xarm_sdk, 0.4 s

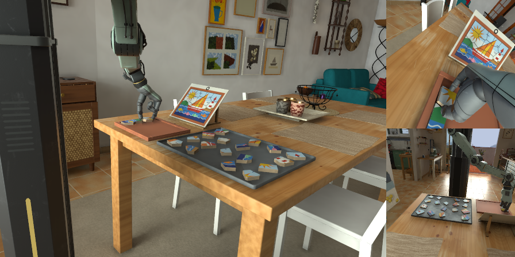R 275 653 35, -16 -3 -99, 97 18 -16, 27, tips 19 25 149, 19 87 150, 8 54 75, -14 51 67. Base. Camera -23 -691 371, 36 89 -27, 93 -36 5
arm.set_servo_cartesian([275.5, 653.0, 35.4, -170.6, 0.1, 100.7])
arm.set_gripper_position(197)
arm.move_thumb(19.4, 24.7, 148.5)
arm.move_index(19.4, 86.9, 149.8)
arm.move_middle(8.4, 53.9, 75.4)
arm.move_ring(-13.5, 51.4, 67.4)
base.move(0.0, 0.0, 0.0)

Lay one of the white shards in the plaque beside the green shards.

arm.set_servo_cartesian([273.2, 654.2, 34.1, -170.6, 0.1, 100.7])
arm.set_gripper_position(82)
arm.move_thumb(19.4, 36.6, 146.5)
arm.move_index(20.7, 76.4, 147.8)
arm.move_middle(8.4, 53.9, 75.3)
arm.move_ring(-13.5, 50.6, 67.9)
base.move(0.0, 0.1, 0.0)
